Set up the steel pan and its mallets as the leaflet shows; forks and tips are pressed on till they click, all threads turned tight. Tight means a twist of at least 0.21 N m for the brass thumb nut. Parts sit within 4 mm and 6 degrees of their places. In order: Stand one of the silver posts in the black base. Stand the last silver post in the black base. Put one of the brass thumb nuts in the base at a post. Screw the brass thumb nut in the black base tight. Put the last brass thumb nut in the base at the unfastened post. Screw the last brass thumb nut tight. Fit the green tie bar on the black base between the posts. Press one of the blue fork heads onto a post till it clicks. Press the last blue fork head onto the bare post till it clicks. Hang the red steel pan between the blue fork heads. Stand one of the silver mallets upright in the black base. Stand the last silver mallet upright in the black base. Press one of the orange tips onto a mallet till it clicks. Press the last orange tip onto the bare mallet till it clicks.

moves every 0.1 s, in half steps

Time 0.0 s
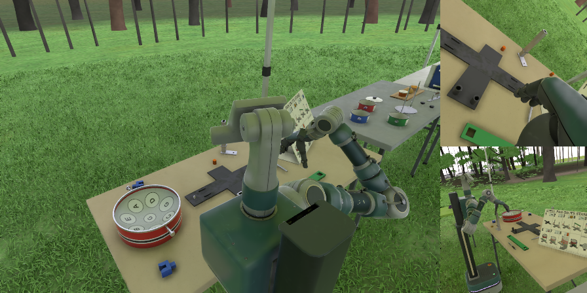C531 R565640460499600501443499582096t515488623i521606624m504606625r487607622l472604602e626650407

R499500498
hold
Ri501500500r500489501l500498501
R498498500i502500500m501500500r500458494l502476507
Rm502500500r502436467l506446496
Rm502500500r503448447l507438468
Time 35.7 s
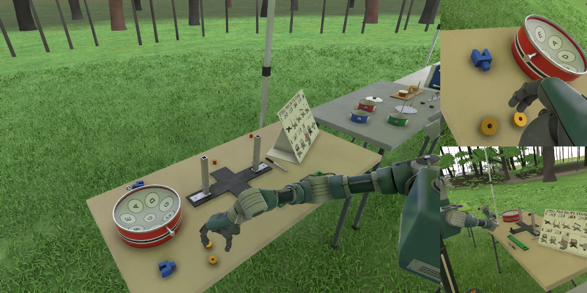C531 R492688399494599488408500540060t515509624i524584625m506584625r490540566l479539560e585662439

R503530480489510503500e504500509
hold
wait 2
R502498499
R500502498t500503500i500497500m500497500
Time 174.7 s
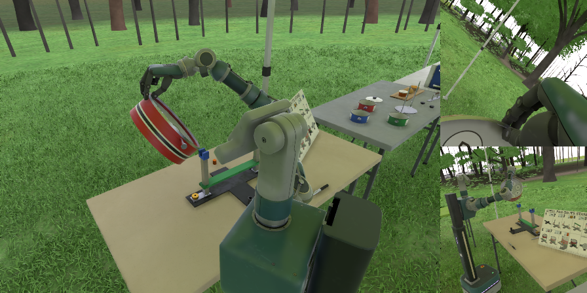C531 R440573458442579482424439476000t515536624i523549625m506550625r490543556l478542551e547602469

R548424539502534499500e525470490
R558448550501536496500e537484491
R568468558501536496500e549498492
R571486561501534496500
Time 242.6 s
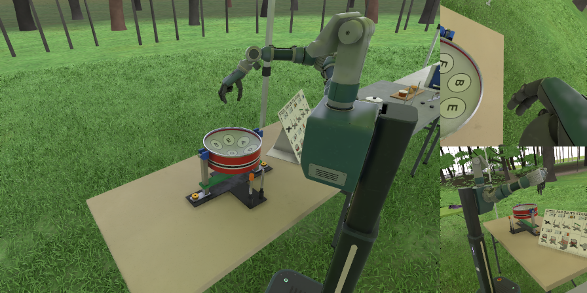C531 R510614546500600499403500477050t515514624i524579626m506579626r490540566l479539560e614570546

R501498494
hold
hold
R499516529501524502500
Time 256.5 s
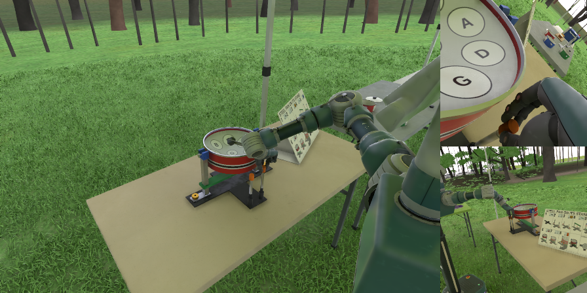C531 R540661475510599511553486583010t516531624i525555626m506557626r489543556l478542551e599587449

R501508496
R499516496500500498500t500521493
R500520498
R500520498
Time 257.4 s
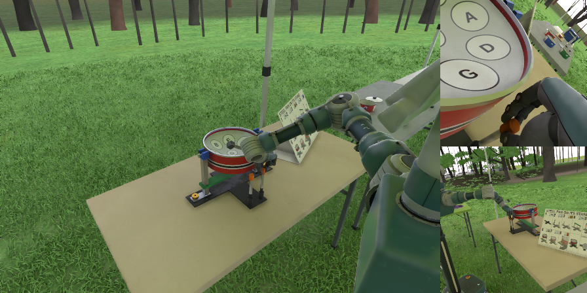C531 R540665475510599511553485583010t516532624i525555625m506558625r489543556l478542551e597589449

R502502499
R503502497
hold
hold
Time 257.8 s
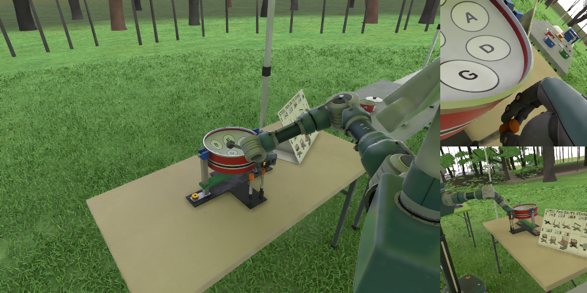C531 R540665475510599511553485583010t516532624i525555625m506558626r489543556l478542551e597589449

hold
R503502497t500516495i497493497m500491496
Rt500505499i499497499m500497499
Rt500499500i500501500m500501500
R500500498t500499500m500501500
R501496496t500499500i500502500m500502500
R501492496t500498500i500502500m500502500
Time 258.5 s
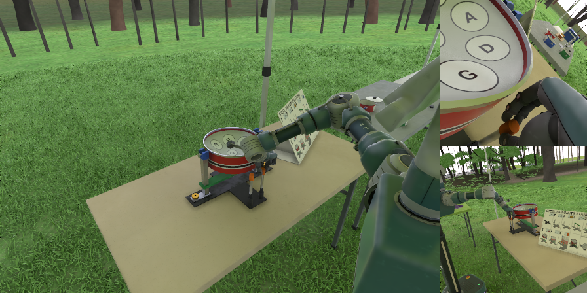C531 R540664475510599511553486583015t516529624i525557626m506560626r489543556l478542551e597589449

R501484496t500495500i500507500m500507500r500499501l500499501
R499472496t500489500i499515499m500513499r500499502
R498442493t500486500i499518500m500516500r500498506l501498505e509478498
R494412492t499488500i499516500m500513500r500499504l501499504e513470497
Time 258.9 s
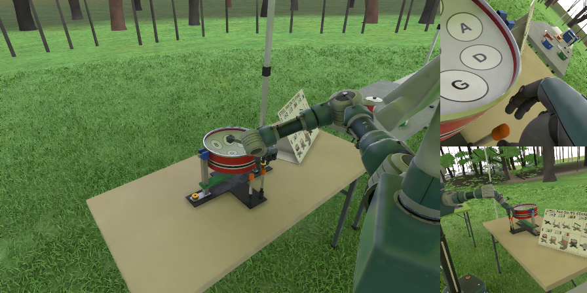C531 R540656474510599511553485583042t516517624i524573625m506574626r490541560l478540554e599586449

R494392492t499494500r500499507l501499506e516468496
R496388493t500499500e514470495
R498402493r500499504l500499504
R498426493
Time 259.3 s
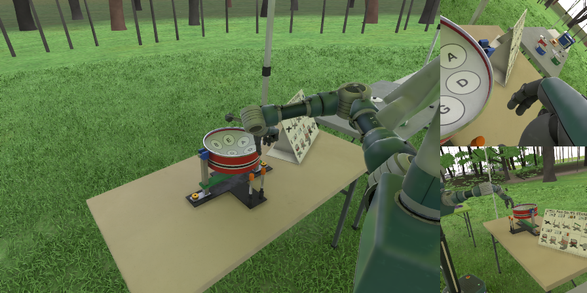C531 R539635473510599510553486583050t515514624i524579625m506579626r490540565l478539559e602580448

R499460496
hold
hold
hold
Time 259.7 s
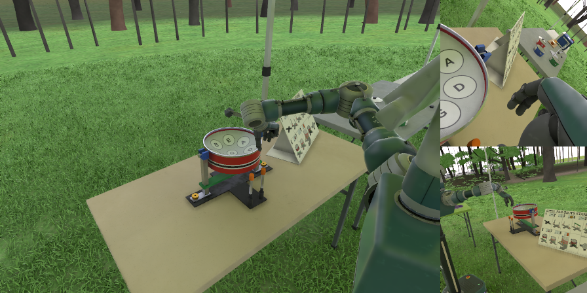C531 R538631473510599510553486583050t515514624i524579625m506579626r490540566l478539560e602579448

hold
hold
hold
hold
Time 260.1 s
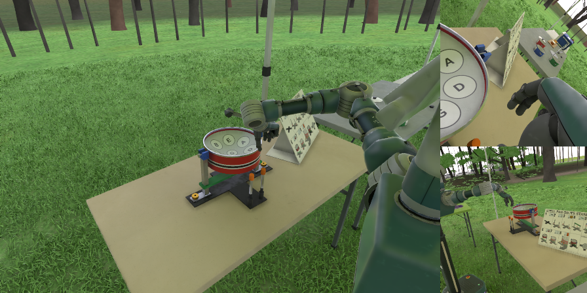C531 R538631473510599510553486583050t515514624i524579625m506579626r490540566l478539560e602579448

hold
hold
hold
hold
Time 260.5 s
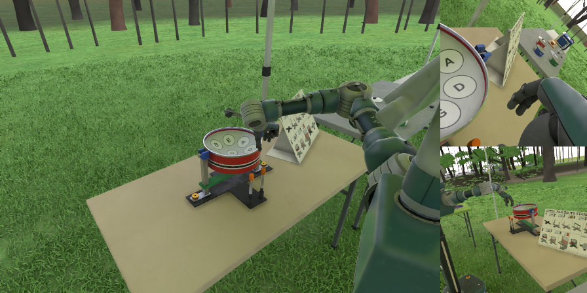C531 R538631473510599510553486583050t515514624i524579625m506579626r490540566l478539560e602579448

done
